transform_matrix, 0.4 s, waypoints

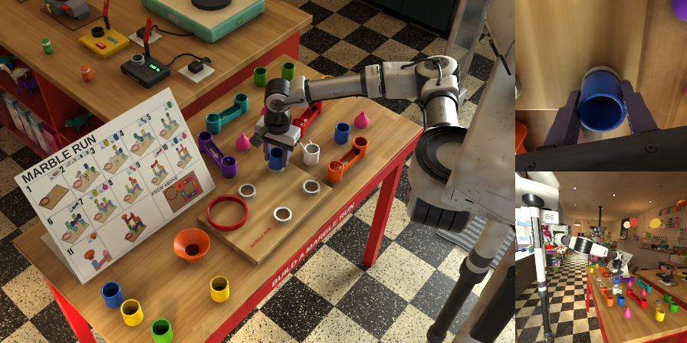R 671 -248 56, 0 -1 -100, 100 0 0, 41. Base. Camera 239 679 1145, 31 -59 -74, -89 -46 0
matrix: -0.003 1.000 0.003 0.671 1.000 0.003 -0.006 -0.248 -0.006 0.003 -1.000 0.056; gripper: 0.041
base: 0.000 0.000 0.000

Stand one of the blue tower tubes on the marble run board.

matrix: -0.003 1.000 0.003 0.671 1.000 0.003 -0.006 -0.248 -0.006 0.003 -1.000 0.054; gripper: 0.068
